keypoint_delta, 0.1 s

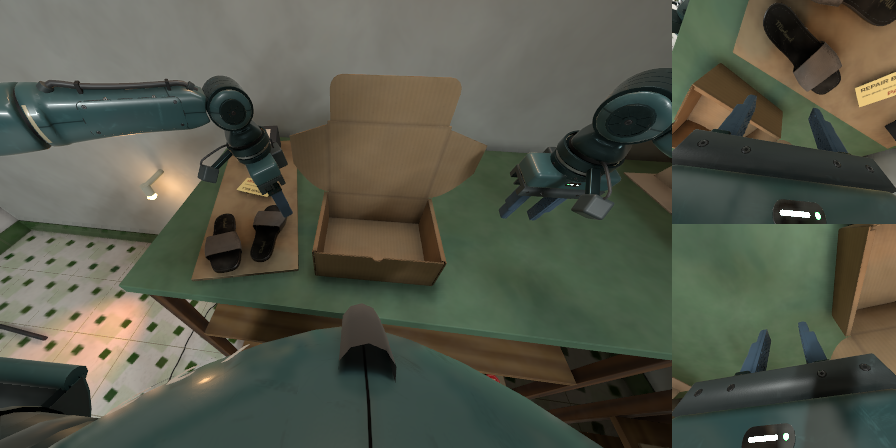R 336 318 317, 2 98 21, -100 0 10, 40. L -120 354 392, 18 98 9, -46 0 89, 74. Base. Head 5 48. Camera 481, 0 74 67, 100 0 0

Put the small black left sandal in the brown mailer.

R499500501501501500501501500 L475504521531500494477500476 B500500500
